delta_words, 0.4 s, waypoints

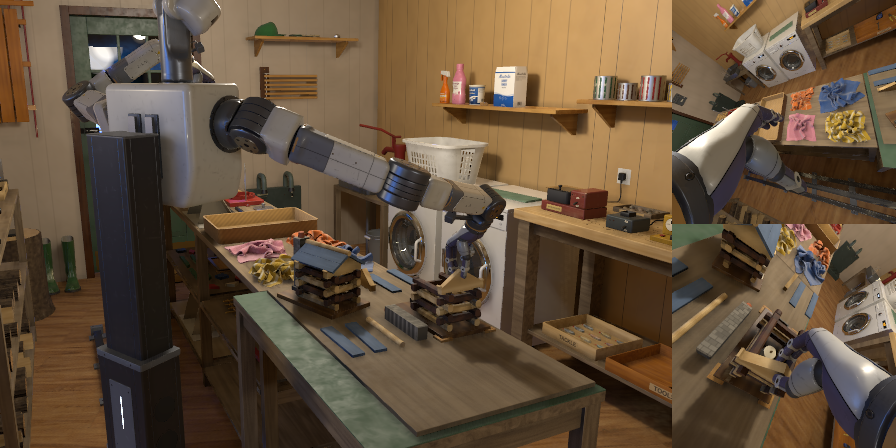R 333 506 1564, 7 99 -10, -43 12 90, 13, tips 15 33 124, 23 61 125, 6 61 126, -10 43 56, -22 42 51. L -428 74 2013, 0 100 0, -58 0 -82, 96, tips 15 12 123, 21 -106 124, 4 -106 125, -13 -107 122, -28 -104 102. Base. Camera 685, 0 23 97, 100 0 0

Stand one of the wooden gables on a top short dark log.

R left 1 down 3 away 2 tipaway 1 tipleft 1 close 13t501511497i499494498m500494497r500500500l501500500 L right 0
